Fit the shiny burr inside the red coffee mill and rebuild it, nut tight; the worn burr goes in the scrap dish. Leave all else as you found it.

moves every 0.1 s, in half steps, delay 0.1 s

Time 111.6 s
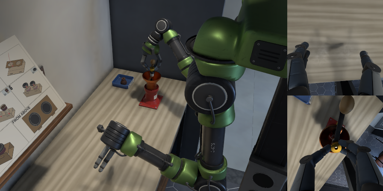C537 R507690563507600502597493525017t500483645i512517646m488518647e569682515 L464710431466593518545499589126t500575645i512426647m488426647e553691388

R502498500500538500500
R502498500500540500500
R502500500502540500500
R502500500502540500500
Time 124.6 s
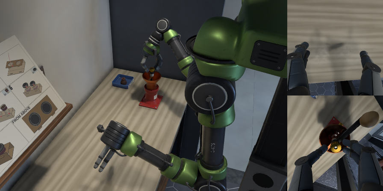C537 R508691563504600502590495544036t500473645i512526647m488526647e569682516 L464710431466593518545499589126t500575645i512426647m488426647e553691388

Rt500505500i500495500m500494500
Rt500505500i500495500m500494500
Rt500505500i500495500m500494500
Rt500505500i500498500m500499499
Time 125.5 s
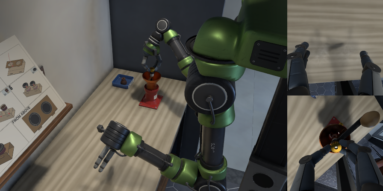C537 R508691563504600502590495544017t500483644i512518646m488516646e569682516 L464710431466593518545499589126t500575645i512426647m488426647e553691388

R502496502500528502500t500534479i500468484
R500496502500538502500m500470485
R500496502500540500500
R500496502500530500500
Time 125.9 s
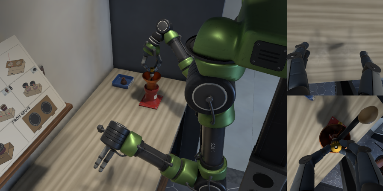C537 R508691562504600501595496532016t500484644i512518646m488515646e570683515 L464710431466593518545499589126t500575645i512426647m488426647e553691388

hold
hold
R502496502
hold
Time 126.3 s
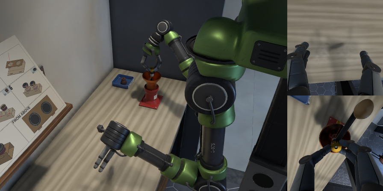C537 R508691562505600500598495520016t500484644i512518646m488514646e571683514 L464710431466593518545499589126t500575645i512426647m488426647e553691388

R502496502500506502500
R502496502500526502500
R503496504502550502500
R503496504502568500500
R503496504502576500500
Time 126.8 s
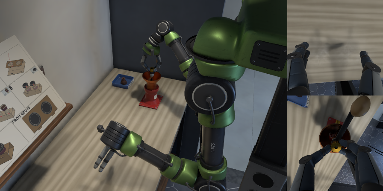C537 R508691563505600500600495507016t500484644i512518646m488514646e571684512 L464710431466593518545499589126t500575645i512426647m488426647e553691388

R503496504500578502500
R503496504500572502500
R505496503500552502500
R504496501
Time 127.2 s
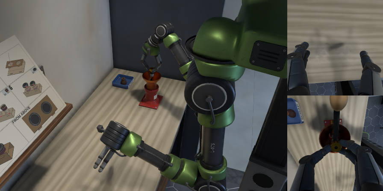C537 R507691563504600498593495464016t500484644i512518646m488514646e572685509 L464710431466593518545499589126t500575645i512426647m488426647e553691388

R504496501
Ri500467483m500473486
hold
R504498499500500500500
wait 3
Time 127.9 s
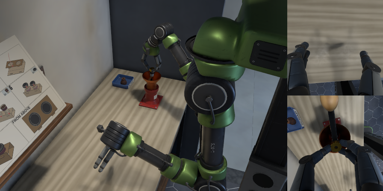C537 R507691563504600497588495454016t500484644i512518646m488514645e572685509 L464710431466593518545499589126t500575645i512426647m488426647e553691388

Rt500530483i500471486m500477489
Rt500513494i500487495m500490496
Rt500499500i500501500m500501500
Rt500499500i500502500m500502500
Rt500498500i500503500m500503500
R502500500t500498500i500504500m500503500
Rt500495500i500504500m500507500
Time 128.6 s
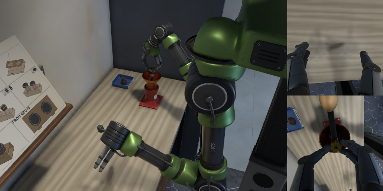C537 R507691563504600497588495453022t500480644i512521646m488517646e572685509 L464710431466593518545499589126t500575645i512426647m488426647e553691388

Rt500494501m500508500
Rt500496501
Rm500503501
R502498498500498500500
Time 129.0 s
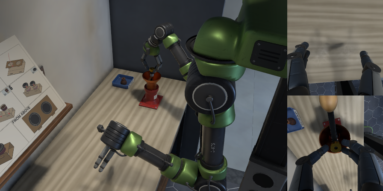C537 R508691563504600497588495453033t500475645i512524646m488524646e572685509 L464710431466593518545499589126t500575645i512426647m488426647e553691388

R502496498502476500500
R504496499502446500500m500499500
R504496499500422502500
R502498500500414502500
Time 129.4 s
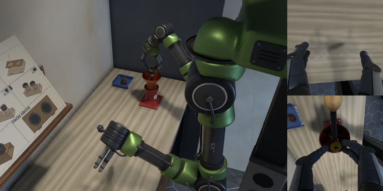C537 R508691563505600498594495465034t500474645i512525646m488525647e572685509 L464710431466593518545499589126t500575645i512426647m488426647e553691388

R502498498500434502500
R500498498500464500500
R502498498
hold
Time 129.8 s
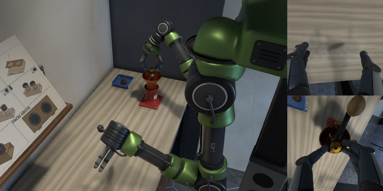C537 R508691563504600501600496505034t500474645i512525646m488525647e571684512 L464710431466593518545499589126t500575645i512426647m488426647e553691388

hold
Rt500502500i500498500m500497500
Rt500504500i500495500m500495500
Rt500504500m500495500
Rt500504500i500495500m500495500
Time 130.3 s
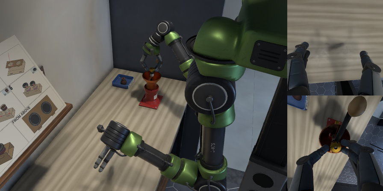C537 R508691563505600500600495506028t500477645i512522646m488522647e571684513 L464710431466593518545499589126t500575645i512426647m488426647e553691388

Rt500504500i500495500m500495500
Rt500504500i500495500m500495500
Rt500499500i500499500m500499500
Rt500512495i500491496m500490496
Rt500527487i500480491m500479491
Rt500537477i500470485m500469484
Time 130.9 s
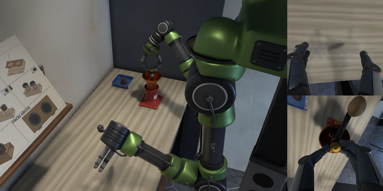C537 R508691563505600500600495506020t500480645i512518646m488517647e571684513 L464710431466593518545499589126t500575645i512426647m488426647e553691388

R502498498500502502500
R502496498500524500500i500470485
R502496500500554500500t500534479
R502496500500578500500
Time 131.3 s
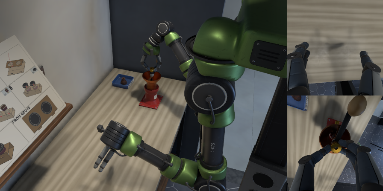C537 R508691563504600500600496502016t500483643i512517646m488516646e572684512 L464710431466593518545499589126t500575645i512426647m488426647e553691388

R502496500500586502500
R502496500502566502500
R502496498502538502500
hold
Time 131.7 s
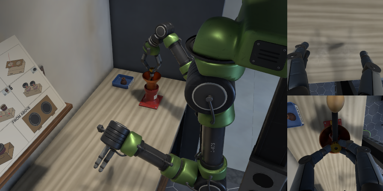C537 R508691563504600498591495459016t500483643i512516646m488516646e572685509 L464710431466593518545499589126t500575645i512426647m488426647e553691388

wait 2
R502498498t500530484i500476488m500473487
Rt500513495i500489496m500488496
Rt500499500i500501500m500501500
Rt500498500i500502500m500502500
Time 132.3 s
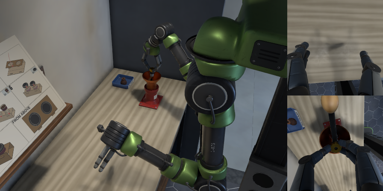C537 R508691563504600498589496454017t500483644i512516646m488517647e572685509 L464710431466593518545499589126t500575645i512426647m488426647e553691388

Rt500498500i500503500m500502500
Rt500497500i500503500m500503500
Rt500488501i500512500m500512500
Rt500479501i500523500m500519500
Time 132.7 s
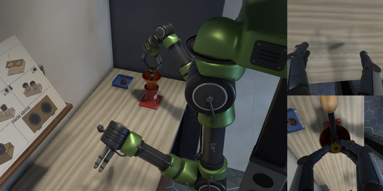C537 R508691563504600498588496453025t500479644i512520646m488521647e572685508 L464710431466593518545499589126t500575645i512426647m488426647e553691388

R502496498t500483501i500520500m500518500
R502490498i500512500
R502484498t500496500i500503500
R504480499
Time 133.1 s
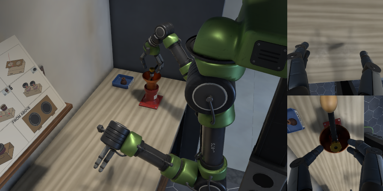C537 R508690563504600498588496453062t500460645i512540646m488539647e572685509 L464710431466593518545499589126t500575645i512426647m488426647e553691388

R517478505505500503500
R532478511509500509500
R551478516516500514500
R566474520519500515500
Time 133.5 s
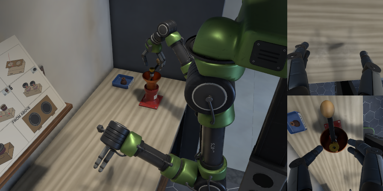C537 R511687565501600502588500453064t500459645i512540646m488540647e573685509 L464710431466593518545499589126t500575645i512426647m488426647e553691388

R579472524521500515500
R585470525521500515500
R589470525521500515500
R589470525518500513500
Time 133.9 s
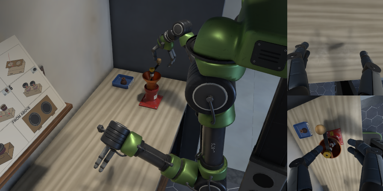C537 R524682569491599514587514454064t500459645i512540646m488540647e581689504 L464710431466593518545499589126t500575645i512426647m488426647e553691388

R585470523518500509500
R578474522515500508500
R568476518513500506500
R555482514509500505500
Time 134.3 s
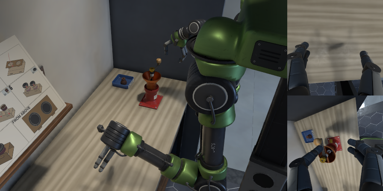C537 R538677573485596524586525456064t500459645i512540646m488540647e589690500 L464710431466593518545499589126t500575645i512426647m488426647e553691388

R536488509
hold
hold
hold
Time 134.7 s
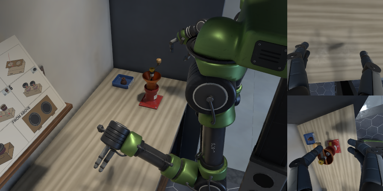C537 R544675575483595527586528457064t500459645i512540646m488540647e591691499 L464710431466593518545499589126t500575645i512426647m488426647e553691388

R502498498
hold
hold
hold
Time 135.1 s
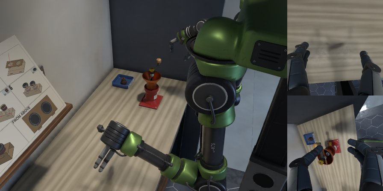C537 R544675575483595527586527457064t500459645i512540646m488540647e591691499 L464710431466593518545499589126t500575645i512426647m488426647e553691388

hold
hold
hold
hold
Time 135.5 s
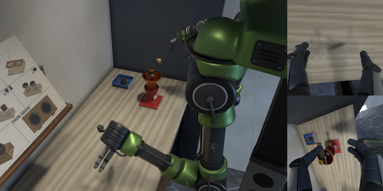C537 R544675575483595527586527457064t500459645i512540646m488540647e591691499 L464710431466593518545499589126t500575645i512426647m488426647e553691388

done
